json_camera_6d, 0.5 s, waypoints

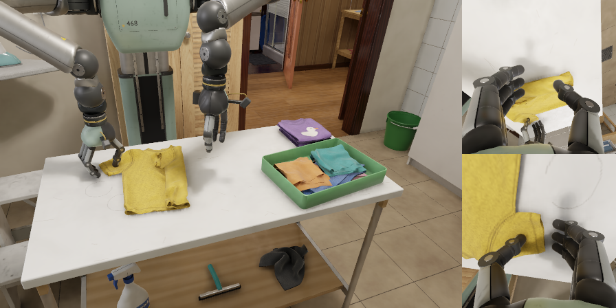R -382 36 1002, -3 85 52, -79 30 -53, 43, tips 0 -31 144, 23 31 146, 0 29 146, -23 30 146. L -53 -36 905, -7 90 44, -15 43 -89, 48, tips 0 34 145, 23 -32 147, 0 -33 147, -23 -32 147. Base. Camera 1374, 3 -86 -51
{"right": {"position": [-0.382, 0.036, 1.002], "rotation": [0.613, 0.426, -0.665, -0.790, 0.302, -0.534], "gripper": 0.043, "thumb": [0.000, -0.031, 0.144], "index": [0.023, 0.031, 0.146], "middle": [0.000, 0.029, 0.146], "ring": [-0.023, 0.030, 0.146]}, "left": {"position": [-0.053, -0.036, 0.905], "rotation": [0.987, 0.122, -0.102, -0.146, 0.429, -0.892], "gripper": 0.048, "thumb": [0.000, 0.034, 0.145], "index": [0.023, -0.032, 0.147], "middle": [0.000, -0.033, 0.147], "ring": [-0.023, -0.032, 0.147]}, "base": [0.000, 0.000, 0.000]}

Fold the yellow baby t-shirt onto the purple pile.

{"right": {"position": [-0.378, 0.036, 1.006], "rotation": [0.612, 0.428, -0.665, -0.790, 0.299, -0.536], "gripper": 0.018, "thumb": [0.000, -0.015, 0.141], "index": [0.023, 0.020, 0.145], "middle": [0.000, 0.019, 0.145], "ring": [-0.023, 0.019, 0.146]}, "left": {"position": [-0.053, -0.036, 0.904], "rotation": [0.987, 0.123, -0.102, -0.146, 0.429, -0.892], "gripper": 0.049, "thumb": [0.000, 0.034, 0.145], "index": [0.023, -0.033, 0.147], "middle": [0.000, -0.033, 0.147], "ring": [-0.023, -0.032, 0.147]}, "base": [0.000, 0.000, 0.000]}
